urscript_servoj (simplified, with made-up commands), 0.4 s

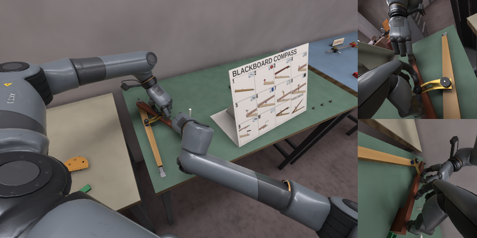R joints 50 17 -77 102 6 -64 22, 496 171 49, 53 -14 -84, 36 93 7, 36, tips 17 11 123, 27 82 124, 6 44 75, -13 40 67. L joints 54 73 -64 86 124 -72 -87, 536 311 36, 1 2 -100, 18 98 2, 16, tips 17 -24 107, 26 -69 109, 6 -44 74, -13 -40 66. Torso joints 618. Base. Head 25 49. Camera 118 32 570, 60 28 -75, 42 -91 0
right: servoj([0.8649, 0.2977, -1.3402, 1.7792, 0.0964, -1.1230, 0.3908])
right: rq_move(161)
right: set_thumb([0.017, 0.011, 0.123])
right: set_index([0.027, 0.082, 0.124])
right: set_middle([0.006, 0.044, 0.075])
right: set_ring([-0.013, 0.040, 0.067])
left: servoj([0.9511, 1.2800, -1.1153, 1.4953, 2.1706, -1.2530, -1.5200])
left: rq_move(212)
left: set_thumb([0.017, -0.024, 0.107])
left: set_index([0.026, -0.069, 0.109])
left: set_middle([0.006, -0.044, 0.074])
left: set_ring([-0.013, -0.040, 0.066])
set_torso([0.618])
set_base([0.000, 0.000, 0.0000])
set_head([0.4325, 0.8495])

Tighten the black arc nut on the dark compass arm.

right: servoj([0.8501, 0.3009, -1.3484, 1.7559, 0.0856, -1.0924, 0.4024])
right: rq_move(164)
right: set_thumb([0.025, 0.012, 0.124])
right: set_index([0.027, 0.082, 0.125])
right: set_ring([-0.013, 0.041, 0.067])
left: servoj([0.9174, 1.5358, -1.2556, 1.8653, 1.9350, -0.6117, -0.6375])
left: set_ring([-0.013, -0.041, 0.066])
set_base([0.000, 0.000, 0.0001])
